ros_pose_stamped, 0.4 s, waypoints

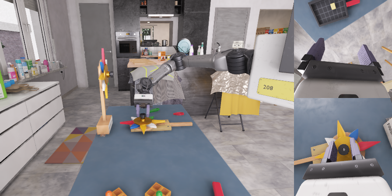R 473 -427 836, 45 64 -62, 82 -57 1, 38. L 487 235 1048, 10 -30 -95, -93 -37 2, 94. Base. Camera 857 248 1159, -49 -82 -30, -85 52 -1
right_pose: {position: {x: 0.4735, y: -0.4272, z: 0.8363}, orientation: {x: -0.797, y: -0.420, z: -0.387, w: 0.199}}
right_gripper: {position: 0.0377}
left_pose: {position: {x: 0.4875, y: 0.2352, z: 1.0483}, orientation: {x: 0.817, y: -0.554, z: 0.128, w: 0.096}}
left_gripper: {position: 0.0940}
base: {forward: 0.0000, left: 0.0000, turn_left: 0.000}

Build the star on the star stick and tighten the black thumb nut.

right_pose: {position: {x: 0.4753, y: -0.4192, z: 0.8346}, orientation: {x: -0.783, y: -0.568, z: -0.205, w: 0.147}}
left_pose: {position: {x: 0.4876, y: 0.2352, z: 1.0484}, orientation: {x: 0.817, y: -0.554, z: 0.128, w: 0.096}}
base: {forward: -0.0001, left: 0.0001, turn_left: 0.000}
